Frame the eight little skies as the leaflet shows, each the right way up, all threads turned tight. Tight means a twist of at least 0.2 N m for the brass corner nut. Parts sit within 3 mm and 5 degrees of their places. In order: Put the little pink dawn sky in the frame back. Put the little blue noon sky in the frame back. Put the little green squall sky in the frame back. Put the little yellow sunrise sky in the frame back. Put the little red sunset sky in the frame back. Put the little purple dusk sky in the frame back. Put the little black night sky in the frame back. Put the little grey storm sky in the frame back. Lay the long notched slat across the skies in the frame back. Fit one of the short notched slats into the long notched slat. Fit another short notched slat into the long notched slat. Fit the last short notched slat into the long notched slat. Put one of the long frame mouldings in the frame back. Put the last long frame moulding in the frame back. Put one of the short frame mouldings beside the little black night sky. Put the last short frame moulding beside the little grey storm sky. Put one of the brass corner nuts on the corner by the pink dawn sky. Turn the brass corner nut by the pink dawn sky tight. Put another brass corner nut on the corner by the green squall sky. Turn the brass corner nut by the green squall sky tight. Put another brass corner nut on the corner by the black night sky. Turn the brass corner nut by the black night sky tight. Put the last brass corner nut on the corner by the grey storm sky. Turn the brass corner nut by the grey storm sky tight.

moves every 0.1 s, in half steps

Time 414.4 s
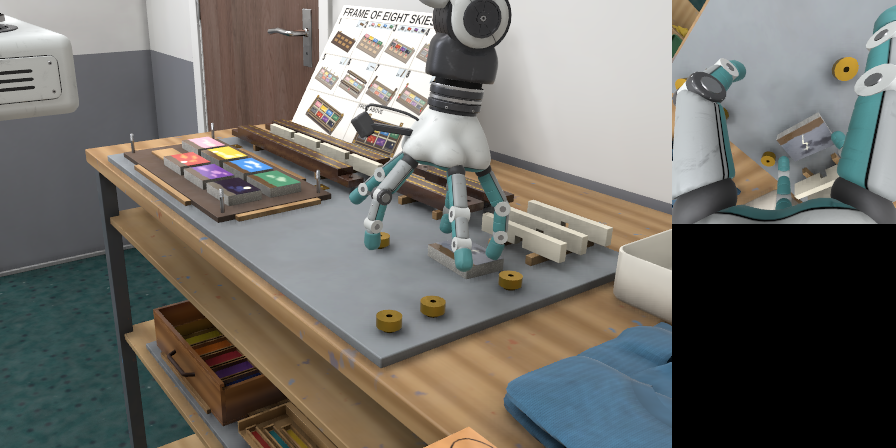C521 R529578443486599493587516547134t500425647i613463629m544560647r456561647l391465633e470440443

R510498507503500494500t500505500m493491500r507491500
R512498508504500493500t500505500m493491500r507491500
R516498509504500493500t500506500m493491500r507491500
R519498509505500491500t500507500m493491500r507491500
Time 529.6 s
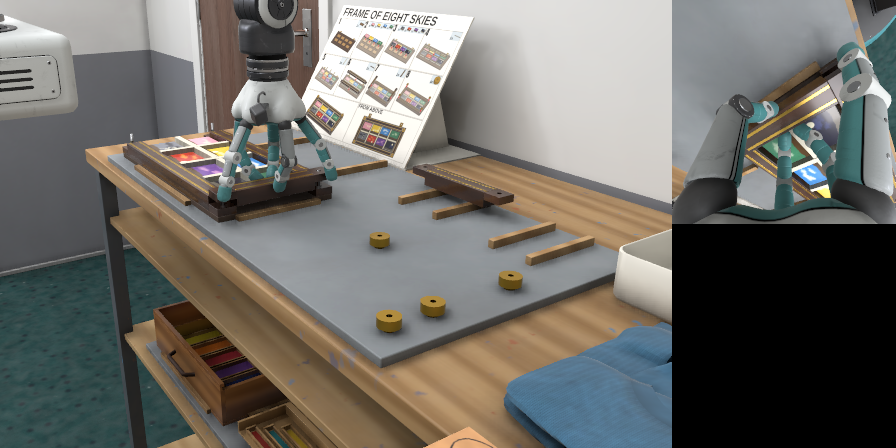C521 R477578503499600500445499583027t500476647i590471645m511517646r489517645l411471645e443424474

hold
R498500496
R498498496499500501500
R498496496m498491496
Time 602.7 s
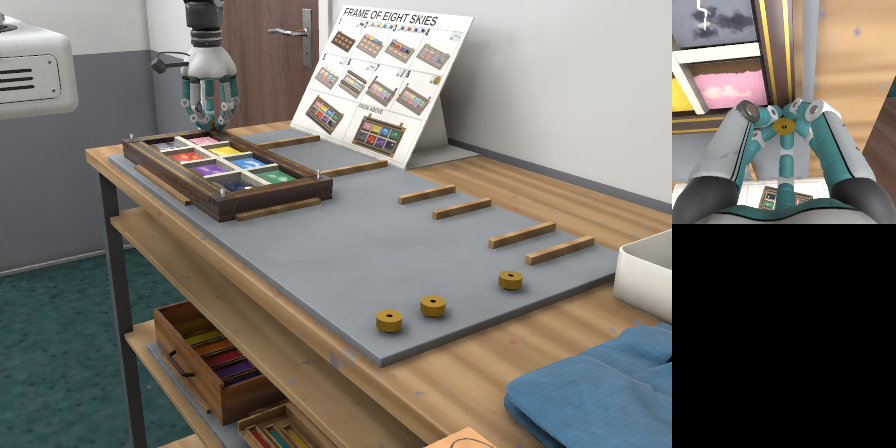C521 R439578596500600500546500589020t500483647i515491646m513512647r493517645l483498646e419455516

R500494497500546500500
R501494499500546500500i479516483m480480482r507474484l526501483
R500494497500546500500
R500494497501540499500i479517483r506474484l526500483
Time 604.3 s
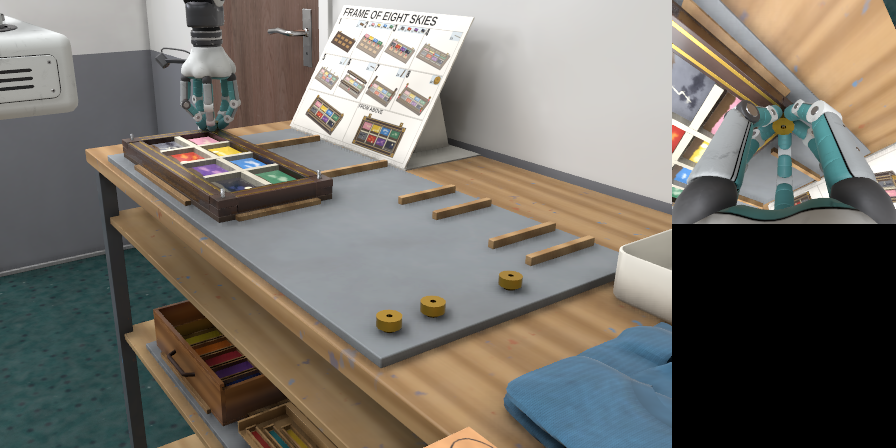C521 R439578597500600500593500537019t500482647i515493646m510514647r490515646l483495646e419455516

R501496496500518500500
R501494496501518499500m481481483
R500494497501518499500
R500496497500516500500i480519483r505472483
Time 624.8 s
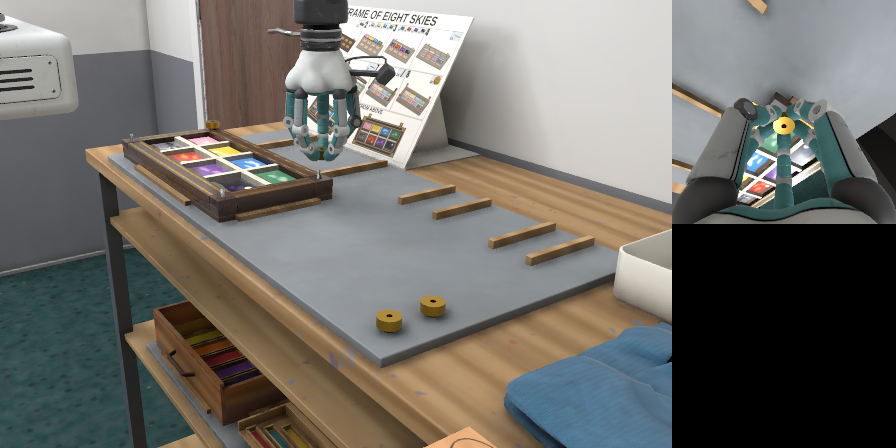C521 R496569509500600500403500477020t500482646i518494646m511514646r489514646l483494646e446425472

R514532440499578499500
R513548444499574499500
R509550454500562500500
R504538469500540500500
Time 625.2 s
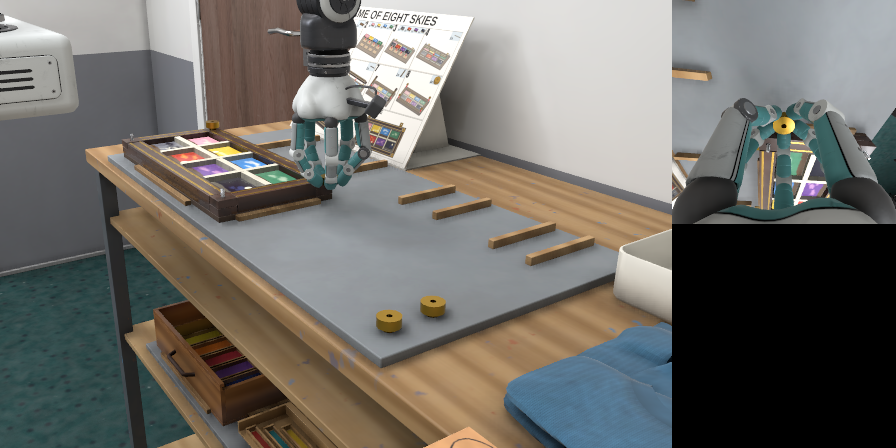C521 R499578497500600500404500529020t500482646i518494646m511514646r489514646l483494646e452429469

R502520483500520500500
hold
R500500497
hold
hold
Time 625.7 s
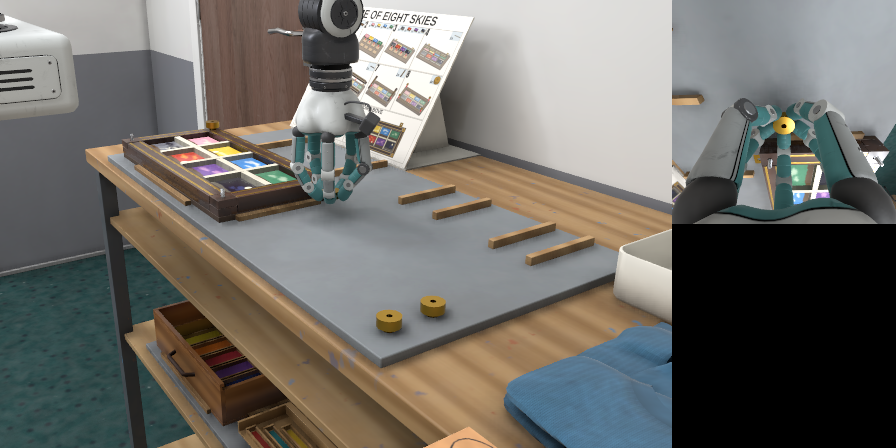C521 R499581495500600500407500538020t500482646i518494646m511514646r489514646l483494646e454430469

R499504499
R499510499
R499512499
R499508499
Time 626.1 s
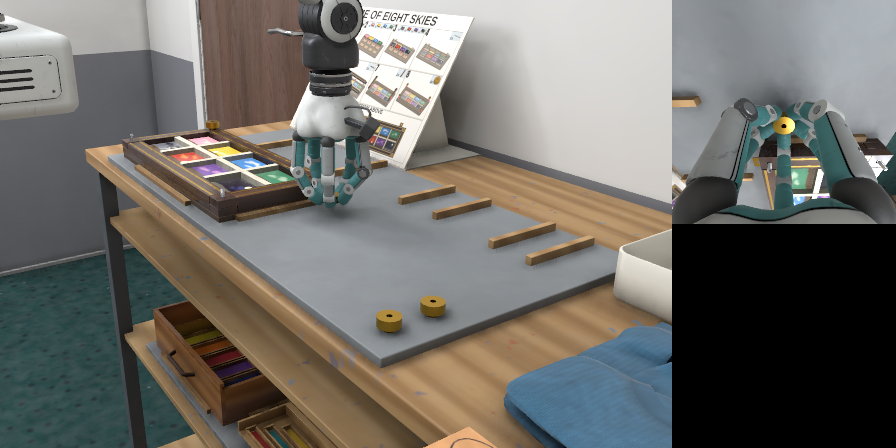C521 R499583495500600500407500538020t500482646i518494646m511514646r489514646l483494646e455432470

R500506497
Rt500506497i489503494m493492495r507494496l512502494
R500500497t500502499i496501498m498497498r502498499l504501498
R499500499t500499500i501500500m500501500r500501500l499500500
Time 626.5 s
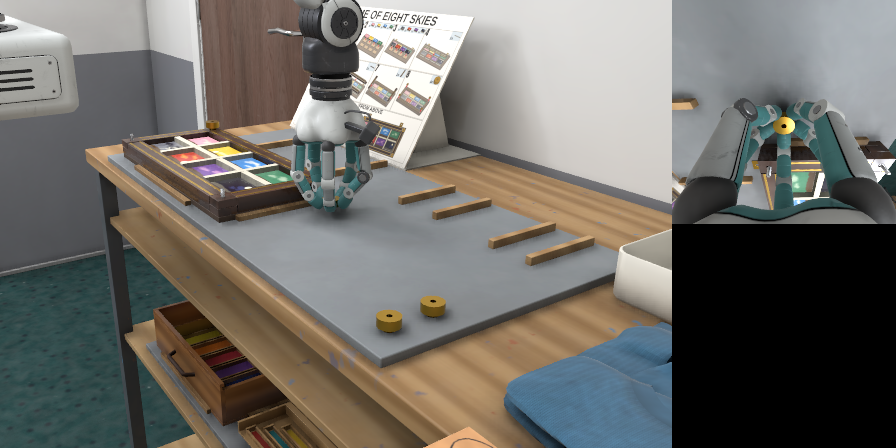C521 R499584495500600500407500538021t500481646i518494646m511515647r489515646l482494647e456432470

hold
Rt500499500m500501500r500501500
Rt500499500i501500500l500499500
Rt500497499i503499499m502502499r498502499l498499499
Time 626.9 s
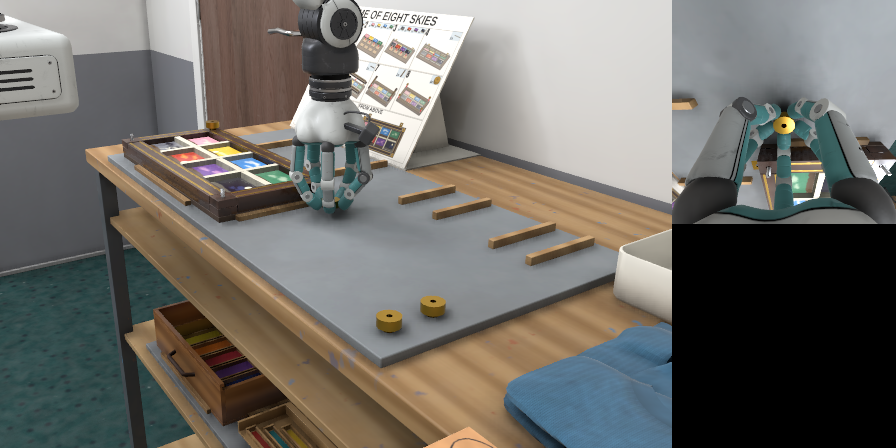C521 R499584495500600500407500538024t500480646i520493647m512516647r488516647l481494647e456433470

Rt500496499i504498499m503504499r497504499l496498499
Rt500497500m502503500r498503500
Ri502499500m502503500l496499500
Rt500499501i501500501r499501501l498500501
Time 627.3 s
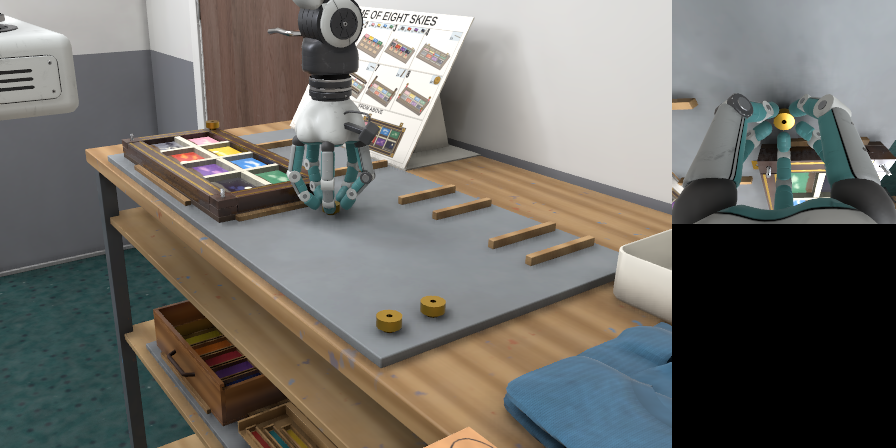C521 R499584495500600500407500538032t500476646i524492646m514519646r486519646l477492646e456432470

Rt500499501
R500496497r499501500
R500490497t500499500
R499484499r500501500
R499480499
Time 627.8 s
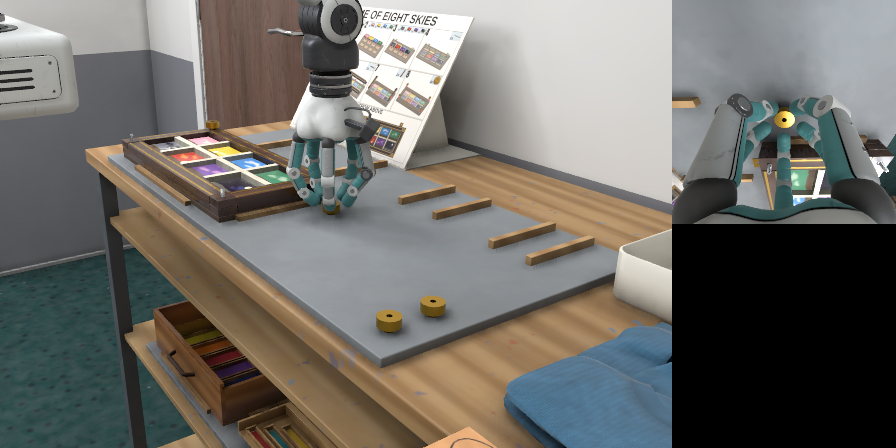C521 R499582495500600500407500538034t500475646i524492647m515520646r485520646l476492647e455431470

R499480499
hold
hold
hold
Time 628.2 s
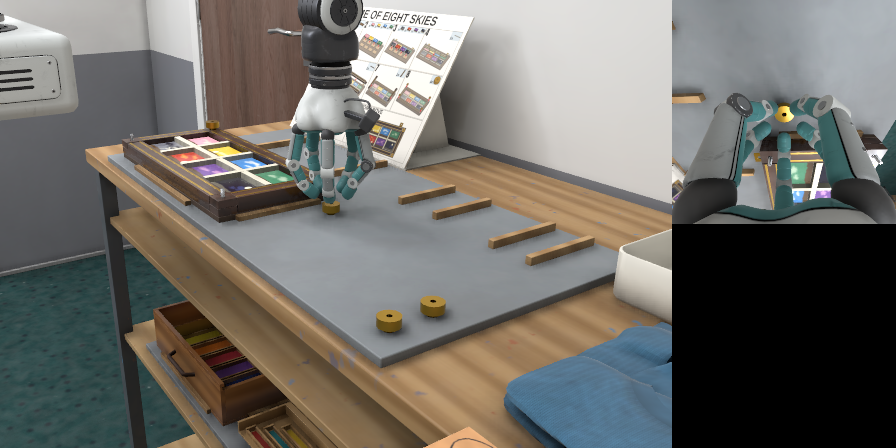C521 R499580495500600500407500538035t500474646i524492647m515520646r485521646l476492647e454430469

R500498497
R500496497
R500490497500494500500
R499484499500486500500
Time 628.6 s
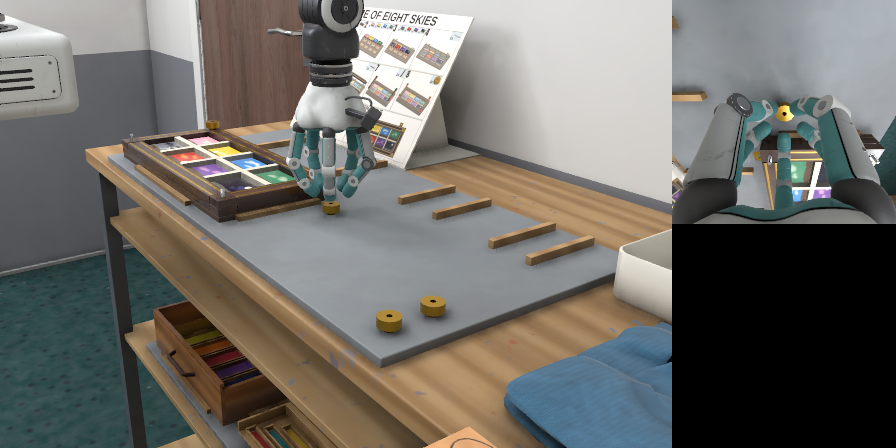C521 R500579495500600500406500535035t500474646i524492647m515520646r485521646l476492647e453429469

R499486499500482500500
R499492499500482500500
R500496497
hold
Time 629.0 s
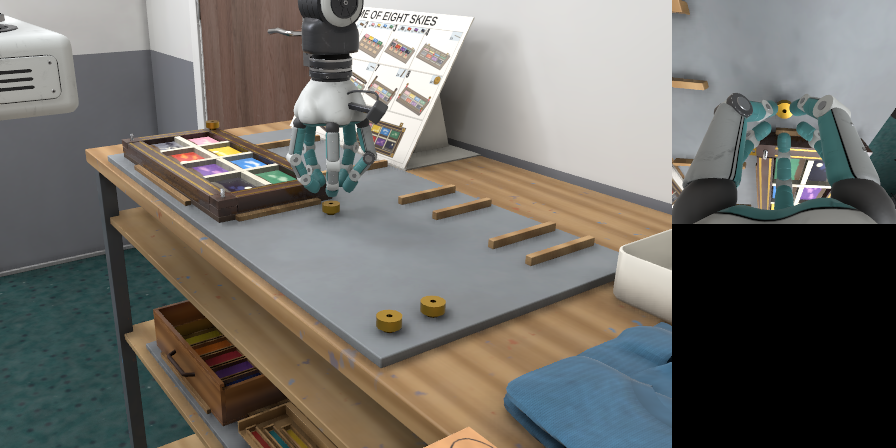C521 R500577495500600500403500525035t500474646i524492647m515520646r485521646l476492647e452428468

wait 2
R499500499
R499504499
R500508497
R498510496
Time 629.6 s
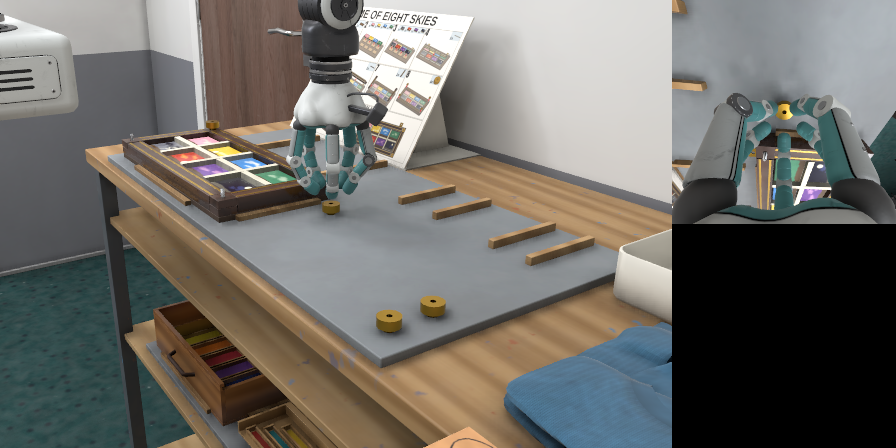C521 R499578495500600500403500526035t500474646i524492647m515520646r485521646l476492647e453429469

R498512496
R497512497
R499510499
R500508497
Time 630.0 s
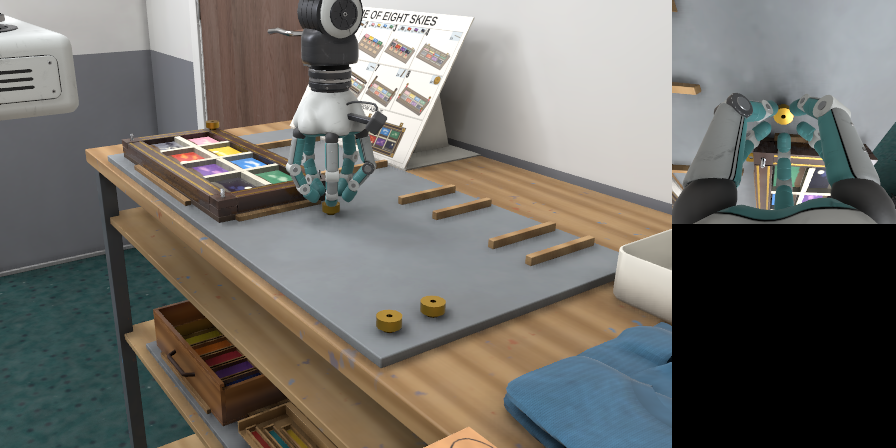C521 R499581495500600500403500526035t500474646i524492647m515520646r485521646l476492647e454431469

R500508497
R500510497
R499510499
R499510499
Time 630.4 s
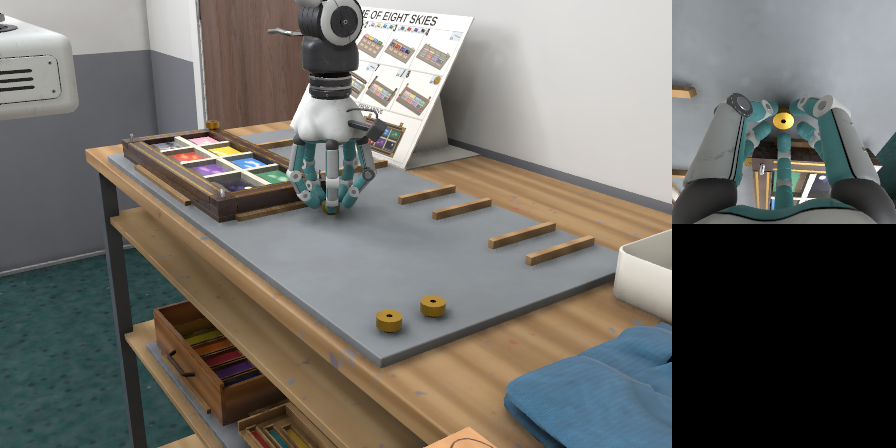C521 R499584495500600500403500526035t500474646i524492647m515520646r485521646l476492647e456432470

R500510500
R501508499
R500504497
hold
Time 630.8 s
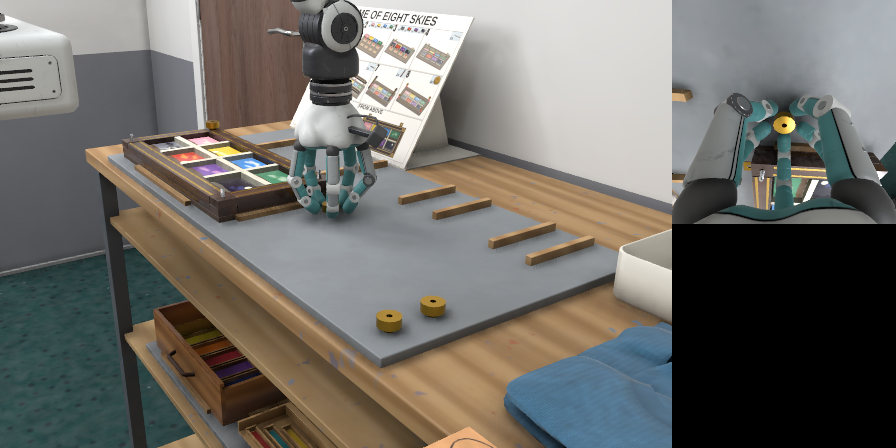C521 R499586495500600500403500526035t500474646i524492647m515520646r485521646l476492647e457434471

hold
Rt500502500i498501500m499499500r501498500l503501500
Rt500505500i495502500m498497500r503496500l505502500
Rl505502500
Rt500505500i495502500m498497500r503496500l505502500
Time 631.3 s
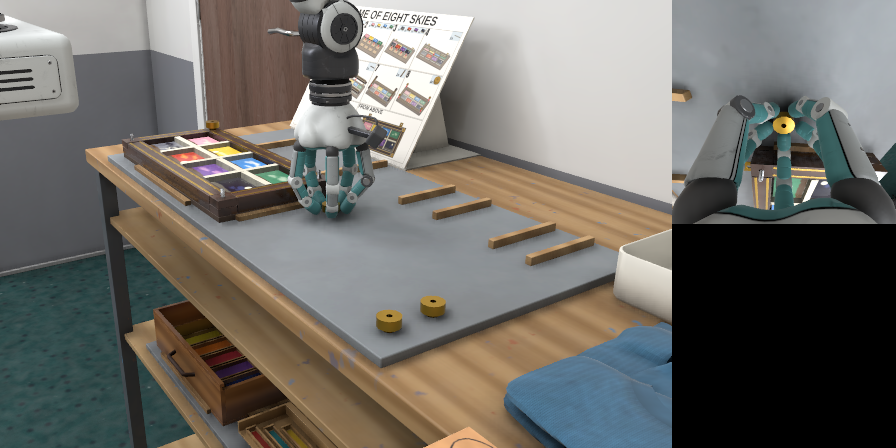C521 R499586495500600500403500526028t500478646i521493647m513518646r487518647l480493647e457434471

Rt500505500i495502500m497497500r503496500l506502500
Rt500505500i495502500m497497501r503496500l506502500
Rt500499499i499500499m497497500r500500499l501500499
Rt500502499i496501498m500499499r502497498l504501498
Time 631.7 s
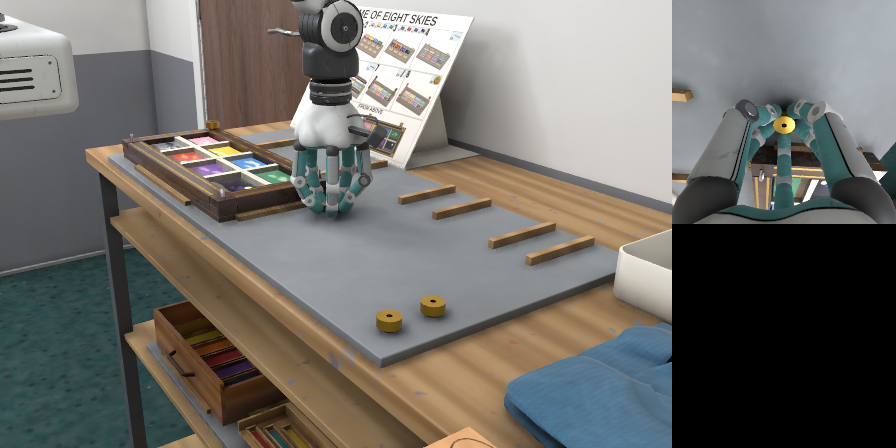C521 R500585495500600500403500526024t500481647i519494648m511516647r488517648l482495648e457433471

R499500499500498500500t500506497i491503495m497495496r505493496l509503495
Rt500510496i486505493m494491494r508489494l514504493
Rt500511495i484505492m492489493r509487492l517505491
hold
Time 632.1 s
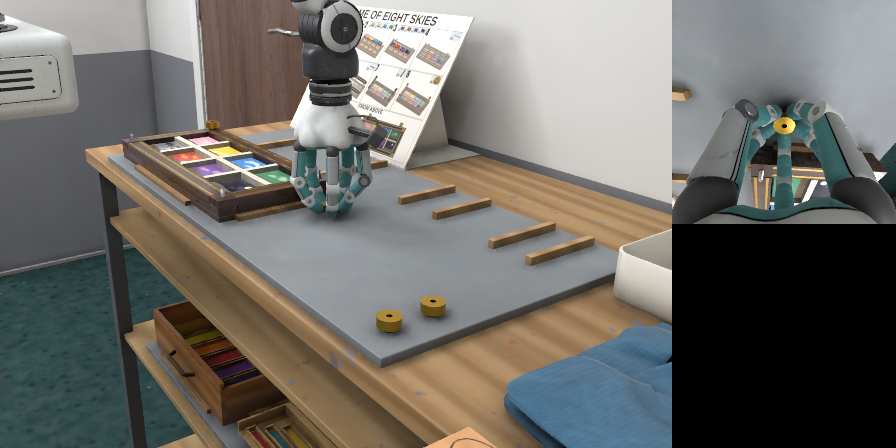C521 R499586495500600500403500525021t500482646i518494647m511515646r489516647l483495647e457434471

Ri485505492r509487492
hold
hold
R499490501500496500500
R496476507500490500500
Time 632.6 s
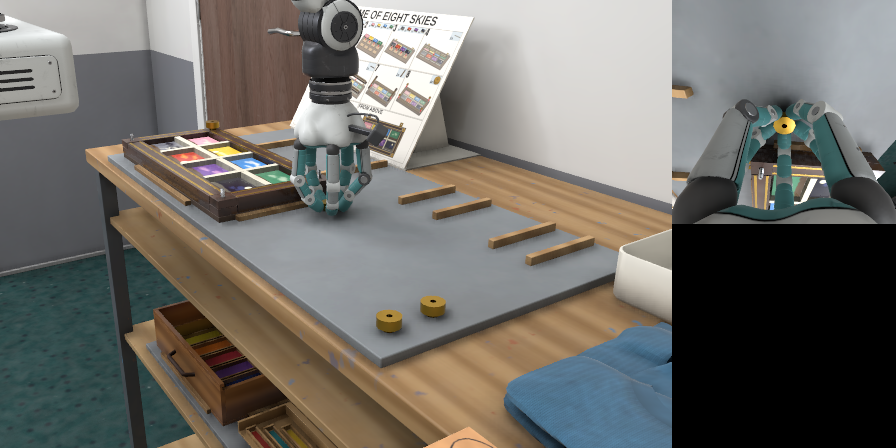C521 R499584496500600500403500523021t500482646i517494647m511515646r489516647l483495647e456433471

R492452520501474499500
R490430534501458499500
R485426549500444500500
R484438559499434501500
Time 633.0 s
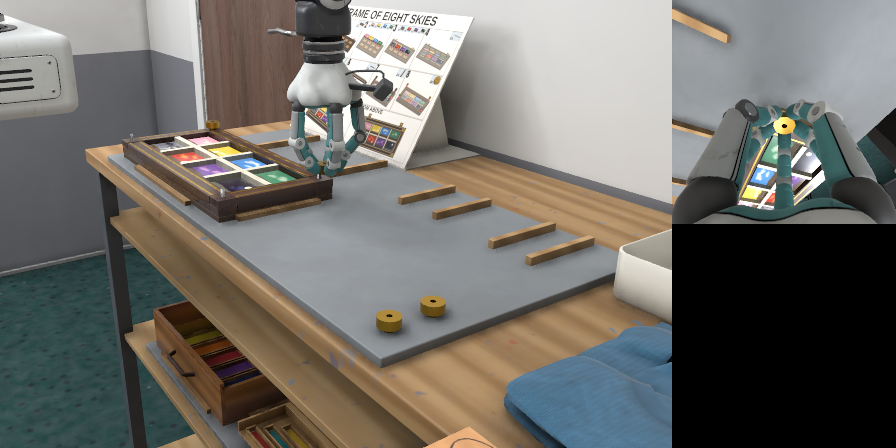C521 R497571504501600500401501489021t500482646i517494647m511515646r489516647l483495647e448426470

R485472554499438501500i485506492l516503492
R489504542500450500500
R493518526501468501500
R496516513501484501500
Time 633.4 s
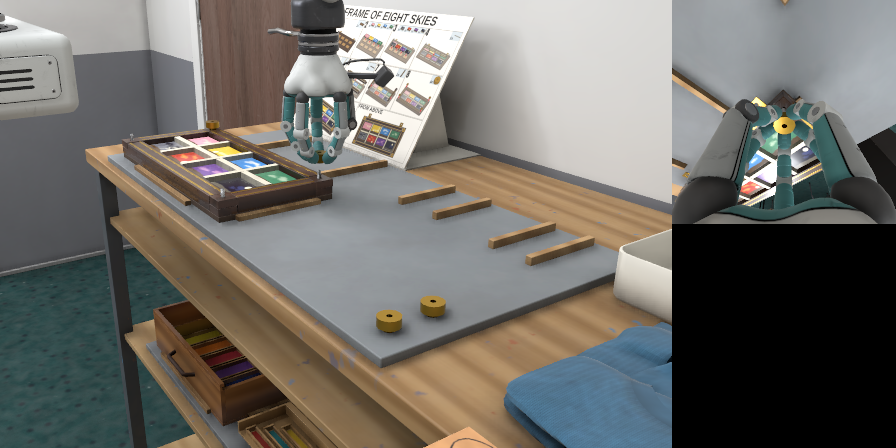C521 R495571513500600499410500457021t500482647i518494647m511515646r489516647l483495647e446427475

R499510501
R498502496501498499500
hold
hold
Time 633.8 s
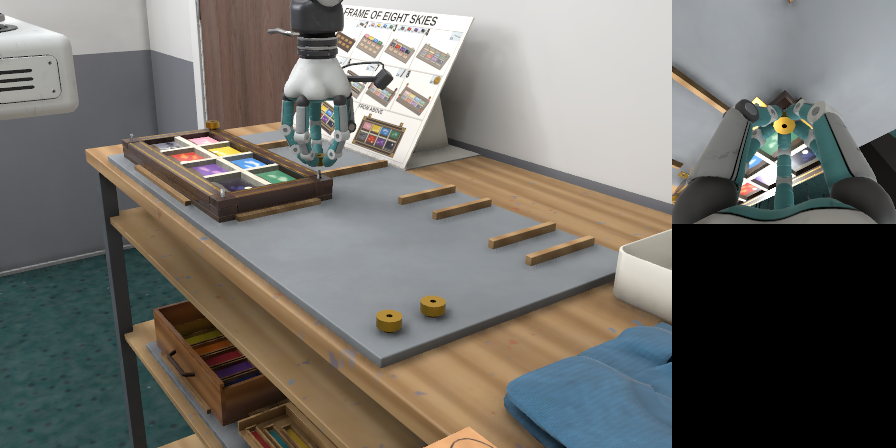C521 R495572513501600500410500456021t500482647i518494647m511515646r489516647l483495647e447428475

hold
R500500497
R500502497
R500506497
R500508497
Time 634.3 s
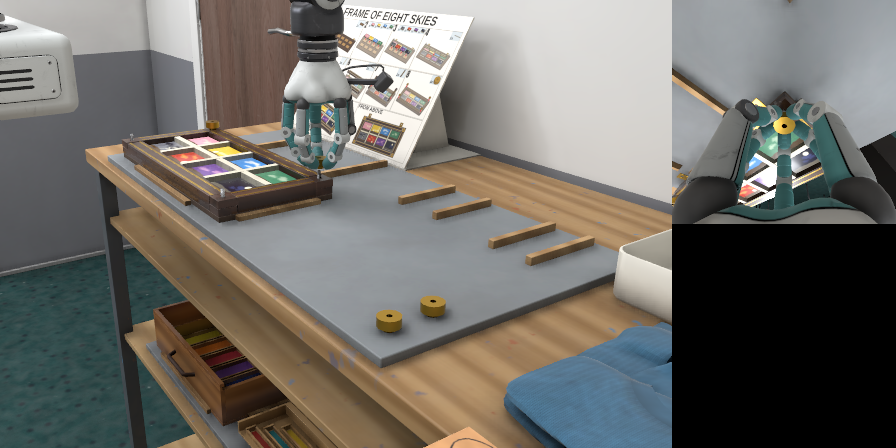C521 R495574513500600500410500456021t500482647i518494647m511515646r489516647l483495647e447428476

R500508497
R500508497
R500508497m492490493r508487492l516503491
R500510497
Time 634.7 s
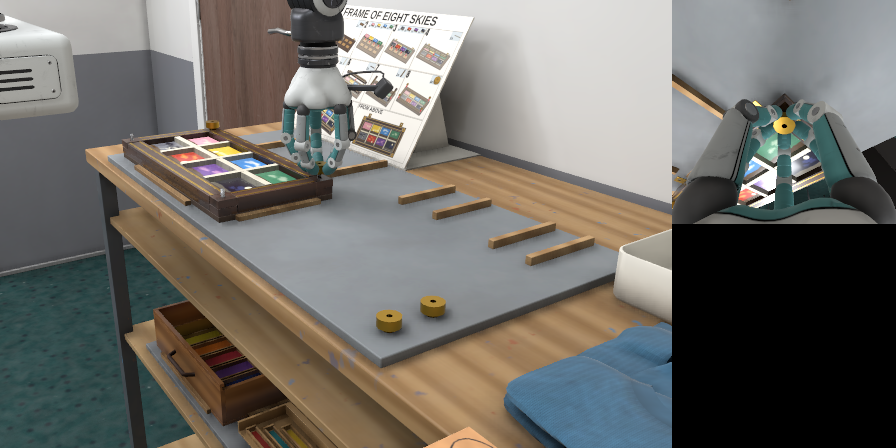C521 R495576513500600500410500456021t500482647i517494647m511515646r489516647l483495647e448430476

R499508499
R499504499
hold
hold
R500500497500542500500t500515492i478508486m489484489r513481487l522505486
